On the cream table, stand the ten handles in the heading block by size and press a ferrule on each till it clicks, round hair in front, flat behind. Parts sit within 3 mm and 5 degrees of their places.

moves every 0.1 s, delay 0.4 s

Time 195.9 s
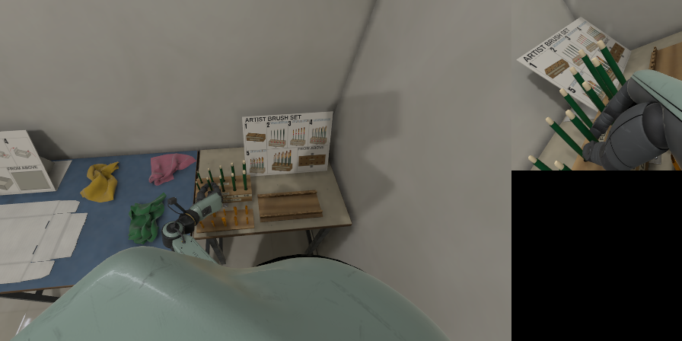C554 R447700370483541590598502518000t520544649i522567651m508553581r487550572e489666254 E540554

Rt500499500i499501500
Rt501497499i500503499
Rt500495499i499506499m500500502r500499503
Rt500497500i499504500m500499504r500499505
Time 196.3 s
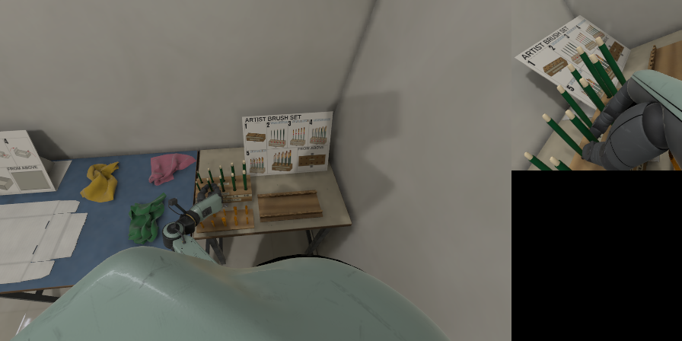C554 R447701370483541590598502518000t519543649i522569651m508553581r487550572e489666254 E540554

Ri499502500m499500506r500499506
R501500499m500499504
R502496492m500500503r500500503
R503492486500499499500m500500502
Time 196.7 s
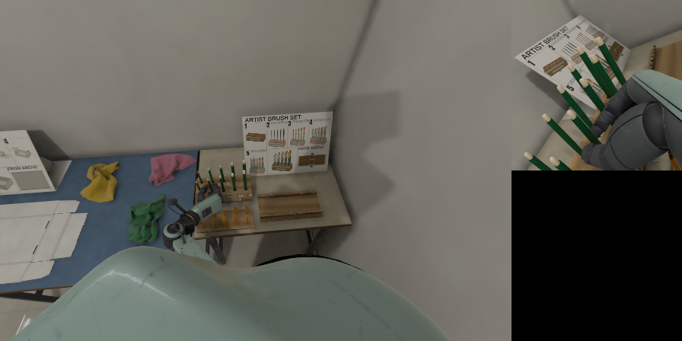C554 R447701370483541590598502518005t519539648i521573650m509553583r487549573e489666254 E540554

R503490482499495496500
R502492483497490492500m500501501
R500496488496486490500
R499500494497485490500
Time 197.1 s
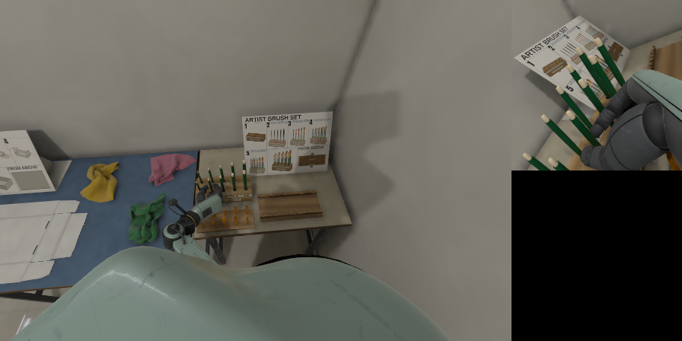C554 R448699367483541590598502518005t519539649i521574650m508552588r487549579e492666251 E540554

R499501497497485490500
R498501497496485490500
R498501496496485490500
R499501496497486489500
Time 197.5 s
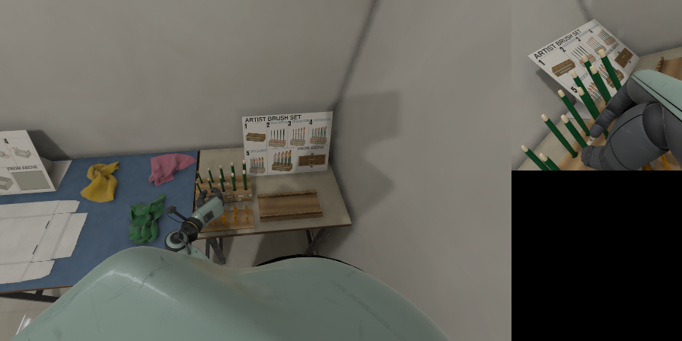C554 R447697361474548584594492534005t519539649i521574650m508553589r487549579e500667244 E540554

R498501496497485489500
R498501497496485490500
R498501497496485490500
R498501497497486490500
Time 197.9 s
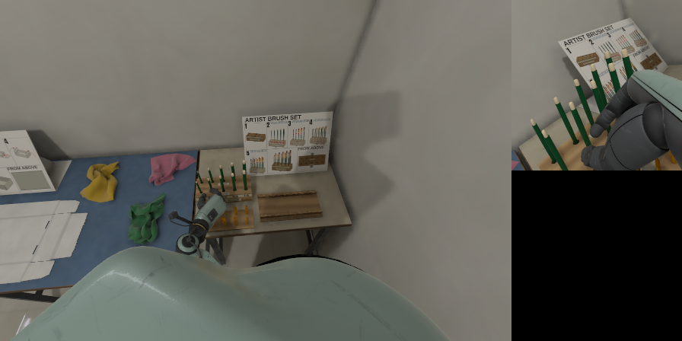C554 R446698359464558573581481555005t519539649i521574650m508553589r487549579e506667239 E540554

R497501497497486490500
R497501497496485490500
R498501497496485490500
R498501497496485489500
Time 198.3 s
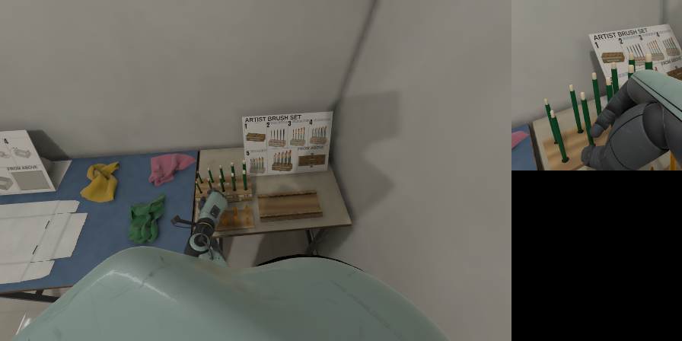C554 R445699357459568560562473573005t519539649i521574650m508553589r487549579e510667234 E540554

R497501497496485489500
R496501498496485490500
R496502498496486490500
R497502497496486489500
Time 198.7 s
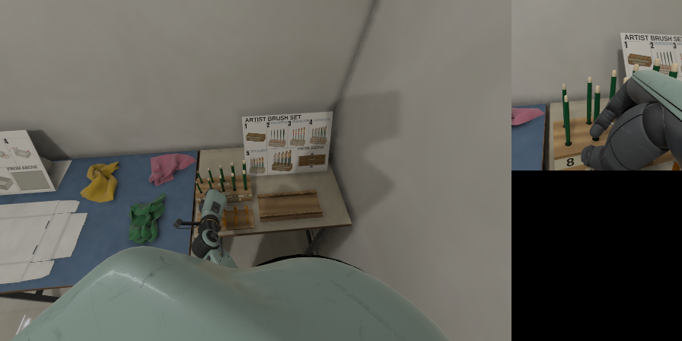C554 R444701355459578547540469587005t519539649i521574650m508553589r487549579e510667232 E540554

R497502497496485489500
R496502497496485489500
R496501497496485489500
R496501497496485489500
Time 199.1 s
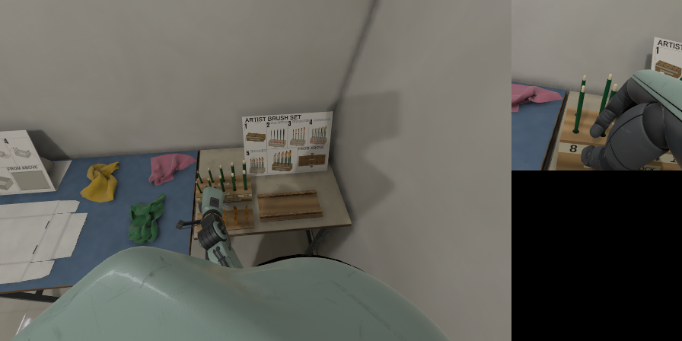C554 R442702354463587533515471595005t519539649i521574650m508553589r487549579e509667233 E540554

R496502497496485490500
R496502497496485490500
R496503497495485489500
R495502498495486489500
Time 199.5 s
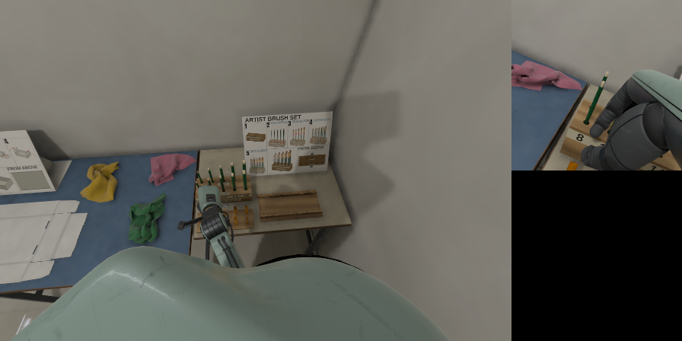C554 R441703352472594520488476596005t519539649i521574650m508553589r487549579e506667237 E540554

R495502497496486490500
R495502496496486490500
R496502497496488491500
R497502498497491494500
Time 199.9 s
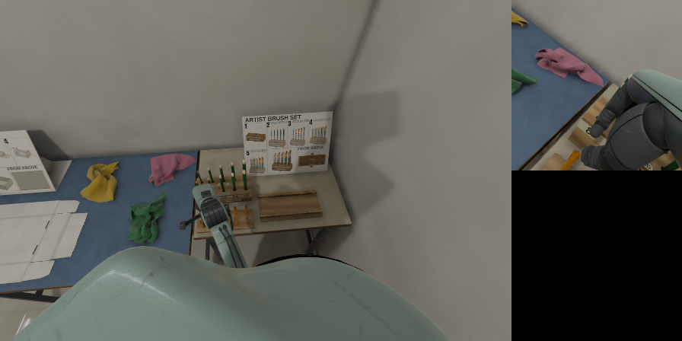C554 R439704350485598508463486592005t519539649i521574650m508553589r487549579e502667244 E540554

R499501499498495497500
hold
R500499500500500500500
hold
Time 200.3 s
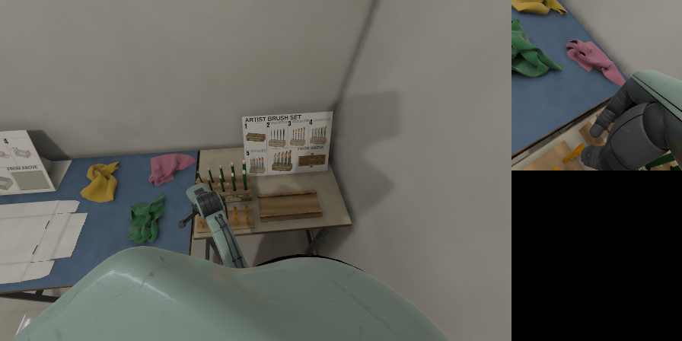C554 R438705348498600501445498583005t519539649i521574650m508553589r487549579e499667250 E540554

R500501500
R500507500
R500513500
R500520500
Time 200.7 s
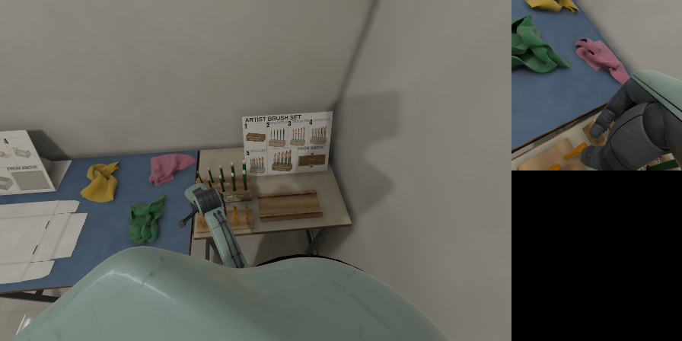C554 R438705348500600500442500582005t519539649i521574650m508553589r487549579e498667251 E540554

R500524500
R500520500
R500512500
R500506500
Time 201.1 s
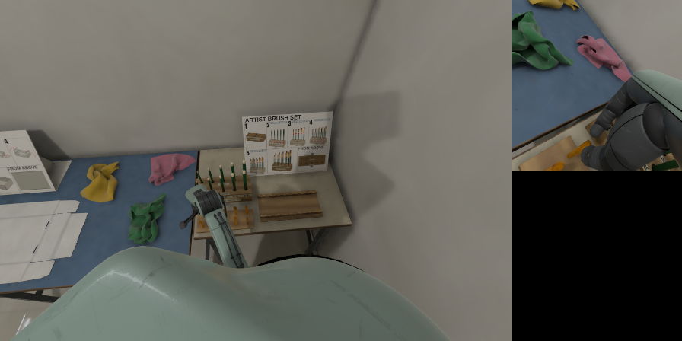C554 R438711348500600500442500582005t519539649i521574650m508553589r487549579e499667250 E540554

hold
hold
Rt500502500i500498500
Rt500506500i501495500
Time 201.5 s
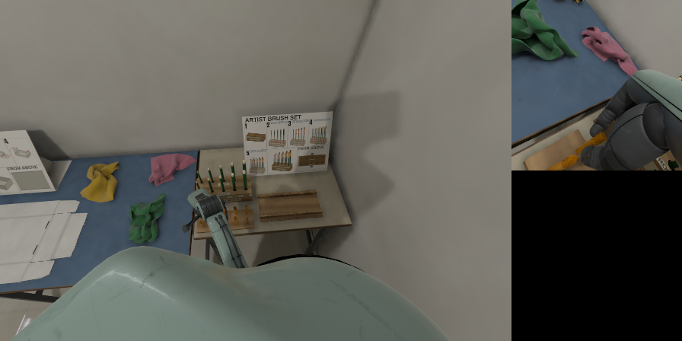C554 R438717348500600500442500582005t519539649i521574650m508553589r487549579e499667250 E540554

hold
Rt500505500i501495500
Rt500505500i500495500
Rt500505500i500495500
Rt500502499i500498499
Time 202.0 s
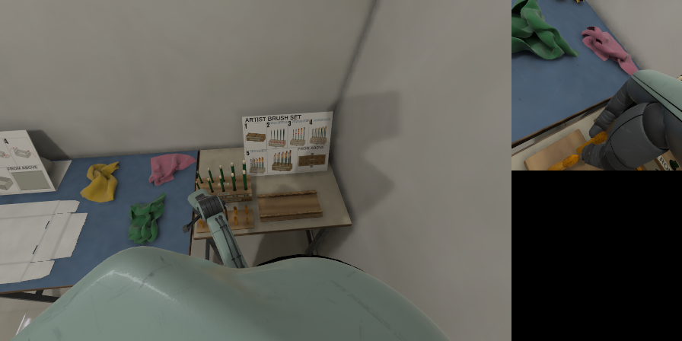C554 R438717348500600500442500582000t519544649i522570650m508553589r487549579e499667250 E540554

Rt501506498i501495498m500500498r500500498
Ri501495498m500500496r500500496
Rt501507498i501494498
Rm500500496r500500497
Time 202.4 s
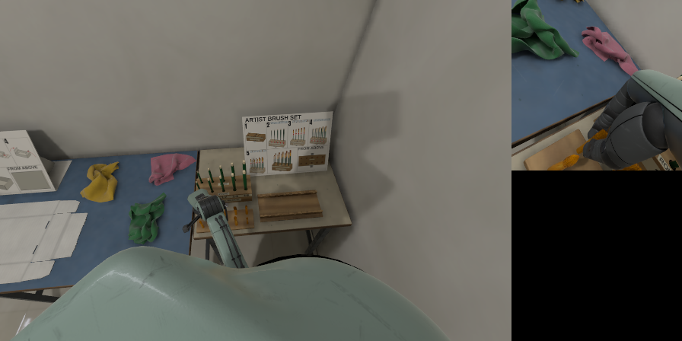C554 R438717348499600500442499582000t519546649i522567651m508553589r487549579e499667250 E540554

Rm500500496r500500497
Rm500500496r500500497
R500498500m500500496r500501497
R500492500
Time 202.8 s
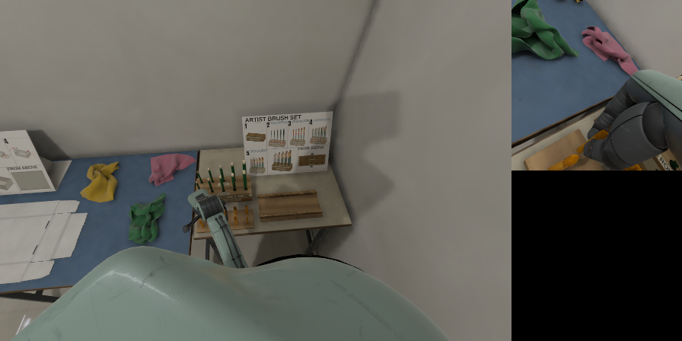C554 R438717348500600500442500582000t519547649i522566650m508553585r487549575e499667250 E540554

R500485500
R500474500500502500500r500501498
R501464501500504500500
R502458507501507500500
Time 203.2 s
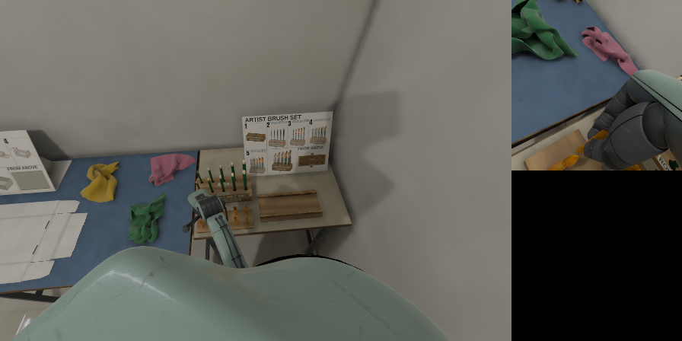C554 R438715348500600500442500582000t519547649i522566650m508553580r487550572e499667250 E540554

R503456515501510500500
R505457522500512500500
R506458526500512500500
R506459527501511500500
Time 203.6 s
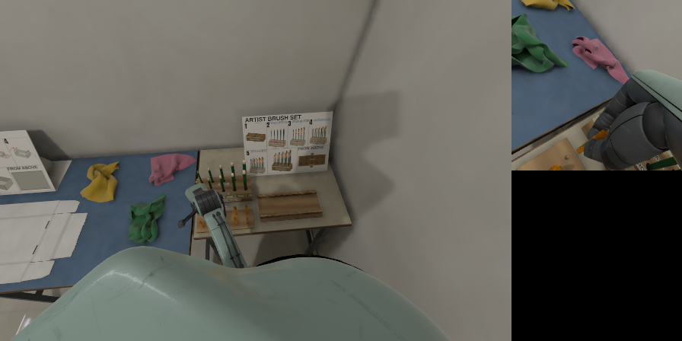C554 R438701349499600501448498585000t519547649i522566650m508553579r487551570e498667252 E540554

R506460528501511501500
R507463530501512501500
R508468533501512500500
R509481537501512500500
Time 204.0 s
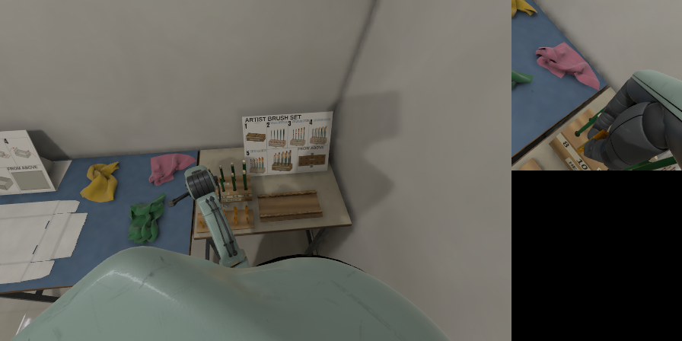C554 R441682360499600503463497593000t519547649i522566650m508553579r487551570e492664263 E540554

R509493539501511500500
R507502530501508500500
R504506518502504500500
R502505507502502500500
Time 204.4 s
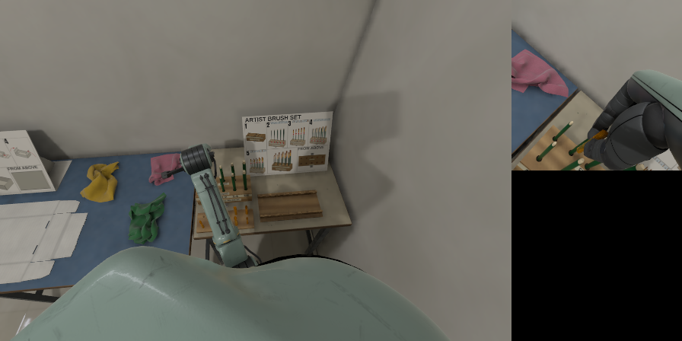C554 R444669374498600504481496598000t519547649i522566650m508553579r487551570e487659277 E540554

hold
hold
hold
R500505501t503506498
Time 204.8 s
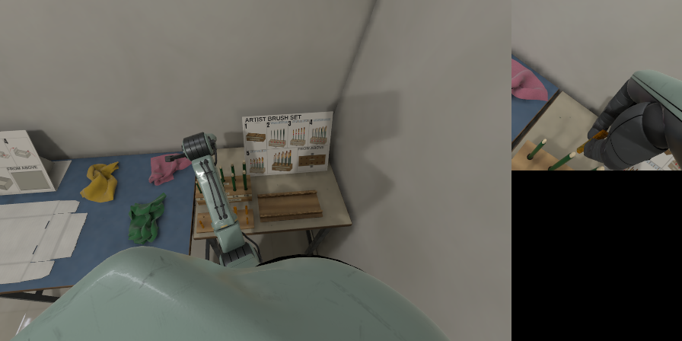C554 R446671384498600505489495599000t519547649i522566650m508553579r487551570e486657282 E540554

R500509500
R500510499501499499500
R500508500
R500507500500500500500
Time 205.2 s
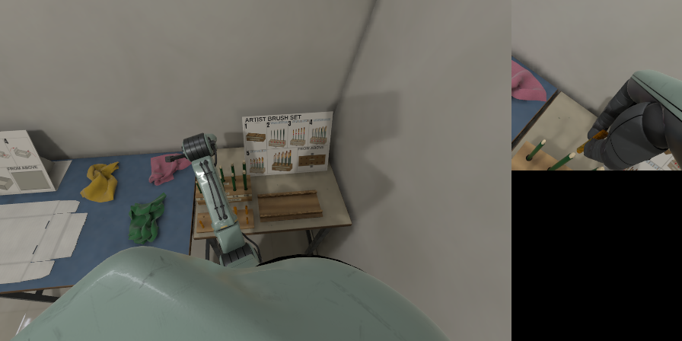C554 R446671384498600506489494599000t519547649i522566650m508553579r487551570e486657281 E540554

R500506500
hold
hold
hold
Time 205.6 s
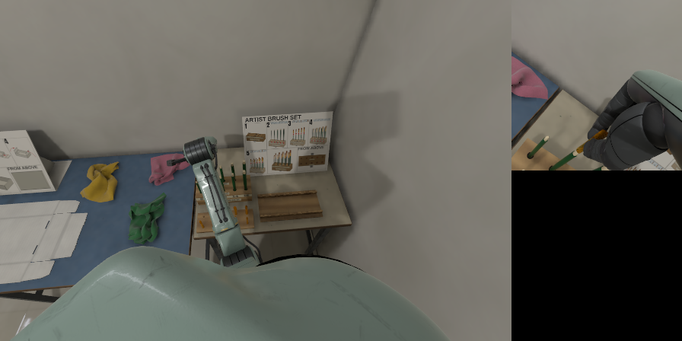C554 R446675384499600506489494599000t520547649i522566650m508553579r487551570e486658280 E540554

R501503499
R501505499
R501505500
R500504500
hold
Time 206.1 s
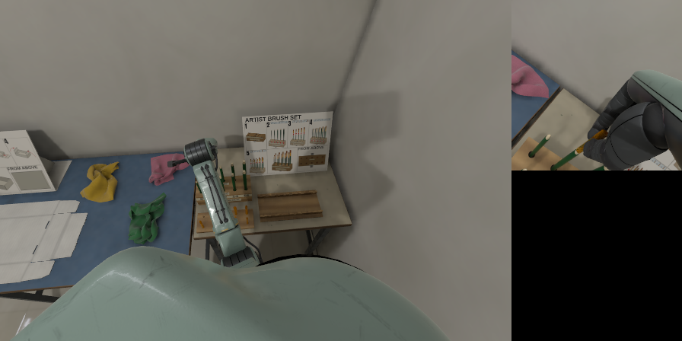C554 R446676384499600506489494599000t520547649i522566650m508553579r487551570e487658279 E540554

hold
hold
Rt501503499i501497499
Rt500499500i500499500
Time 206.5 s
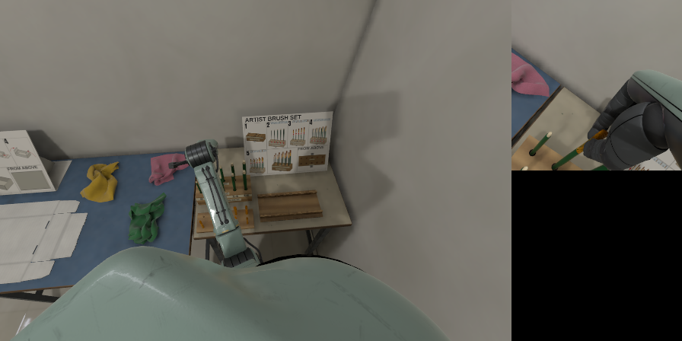C554 R446678384499600506489494599000t520547649i522566650m508553579r487551570e487659279 E540554

Ri500501500
hold
Rt501500500i500501500
Rt500499500i499502500
Rt500494500i499505500m500500501r500500501
Rt500492500i499507500m500499504r500499505
Rt500494500i499505500m500499506r500499506
Rm500500506r500499506
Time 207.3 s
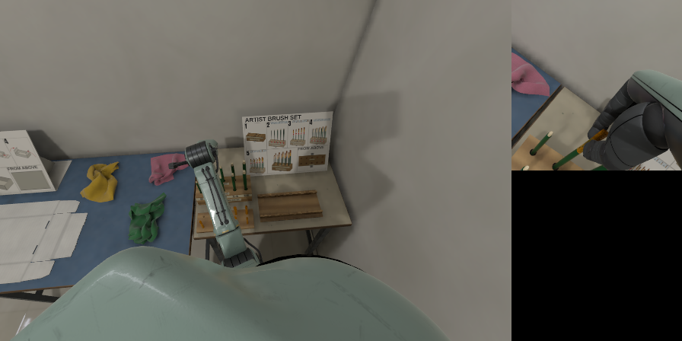C554 R446678384499600506489494599000t520545649i522568650m508553579r487551570e487659279 E540554

Rm499500505r500499505
hold
R500496500m500500503
R500489500
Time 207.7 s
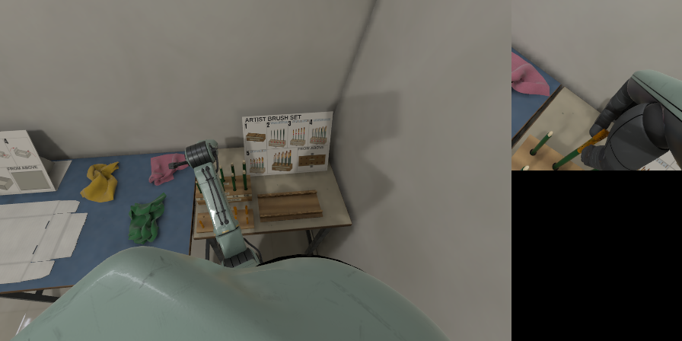C554 R446678384499600506489494599006t519538649i521574650m508552584r487550575e487659279 E540554

R501478499r500500501
R503468497500499500500
R509465490500497500500
R519469478499495500500
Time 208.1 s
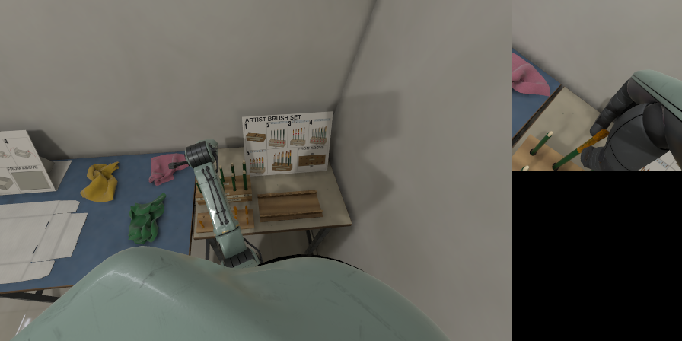C554 R446677384499600506489494599007t519538649i521575650m508552589r487549579e487658279 E540554

R526483470498492500500
R529504467498489500500
R528521468497487500500
R525530470497487500500
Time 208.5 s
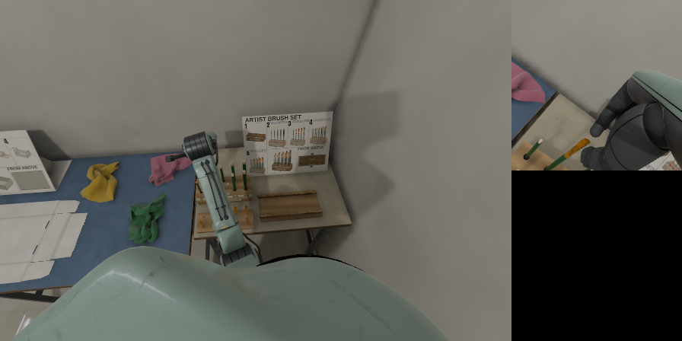C554 R449664380498600507486493599007t520538649i521575650m508552590r487549580e488658281 E540554

R523535472497488500500
R522537474498489500500
R520538477498489500500
R518542480498489500500
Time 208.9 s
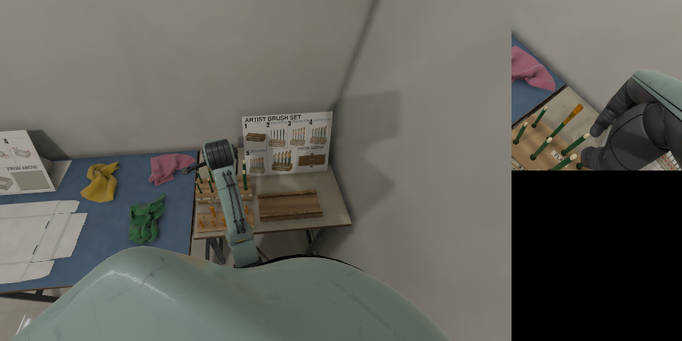C554 R461667366497600504469495595007t519538649i521575650m508552590r487549580e496663269 E540554

R514544485498490500500
R509545490498492500500
R505539494499494499500
R501527498500496500500
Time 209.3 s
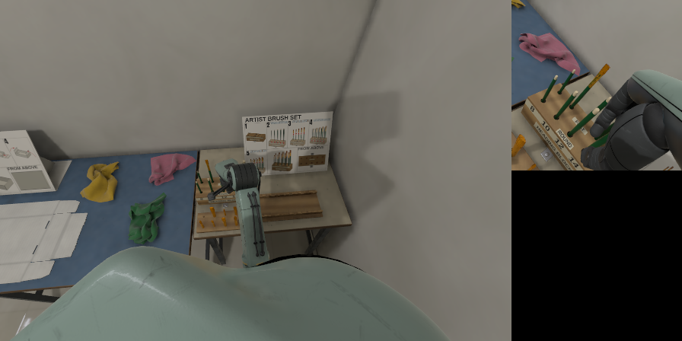C554 R470683355497600501453498588007t519538649i521575650m508552590r487549580e502667253 E540554

R500515500500498500500
hold
hold
hold
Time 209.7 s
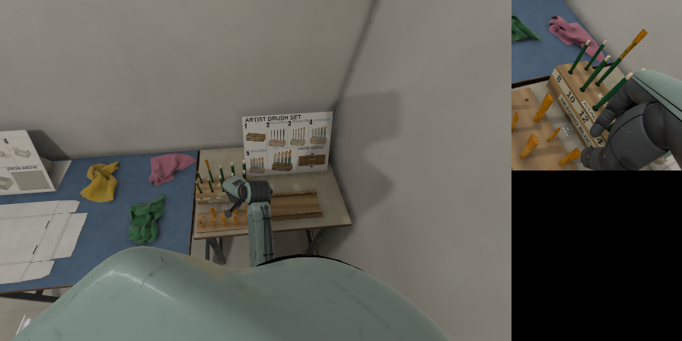C554 R474701351497600498443500582007t519538649i521575650m508552590r487549580e503667247 E540554

R500507499
R500516499
R500523500
R500525501
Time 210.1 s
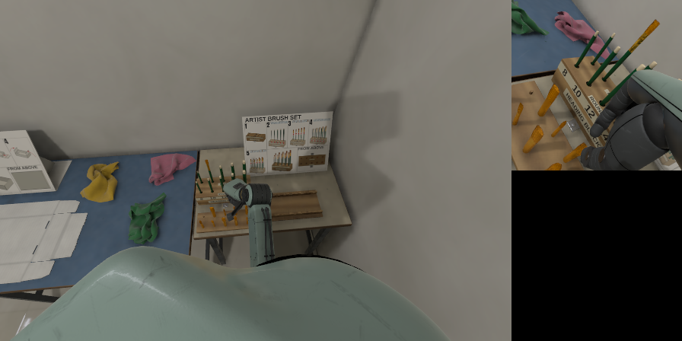C554 R474704351497600498442500581007t519538649i521575650m508552590r487549580e503667247 E540554

R500520500
R500513500
R500506500
hold
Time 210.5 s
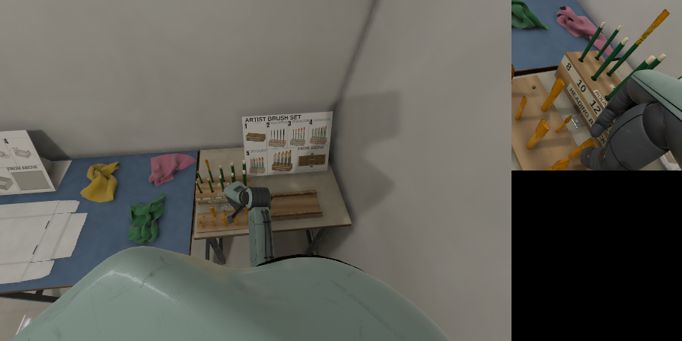C554 R474711351497600498442500581007t519538649i521575650m508552590r487549580e503667246 E540554

hold
Rt500502500i500498500
Rt500505500i501495500
Rt500505500i501495500
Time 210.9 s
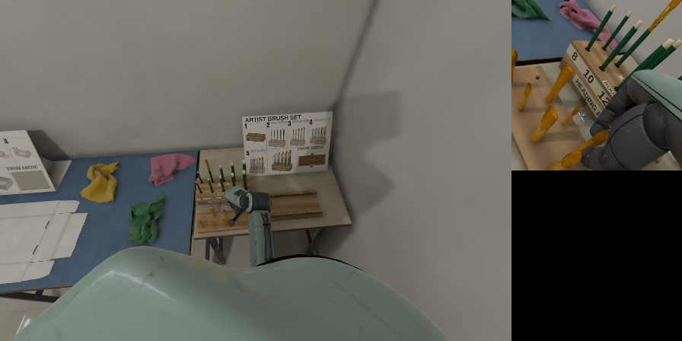C554 R474716351497600498442500581007t519538649i521575650m508552590r487549580e503667245 E540554

Rt500505500i501495500
Rt500505500i500495500
Rt500505500i500495500
Rt500501500i500498500
Rt500504498i501495498m500500498r500500498
